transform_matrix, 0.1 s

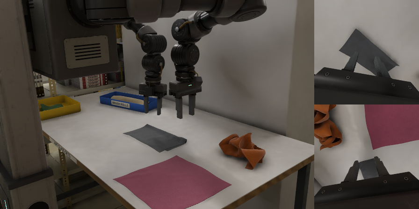R 418 -126 163, 0 0 -100, -100 2 0, 45. L 459 127 101, -6 1 -100, 48 -88 -4, 48. Base. Camera -288 -893 514, 58 76 -29, 79 -61 -4
right matrix: -0.021 -1.000 -0.002 0.418 -1.000 0.021 0.001 -0.126 -0.001 0.002 -1.000 0.163; gripper: 0.045
left matrix: 0.876 0.479 -0.056 0.459 0.480 -0.877 0.011 0.127 -0.043 -0.036 -0.998 0.101; gripper: 0.048
base: 0.000 0.000 0.000

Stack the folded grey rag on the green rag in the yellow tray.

right matrix: -0.021 -1.000 -0.005 0.418 -1.000 0.021 0.000 -0.125 0.000 0.005 -1.000 0.162
left matrix: 0.944 0.328 -0.034 0.446 0.329 -0.944 0.015 0.118 -0.028 -0.025 -0.999 0.105; gripper: 0.053
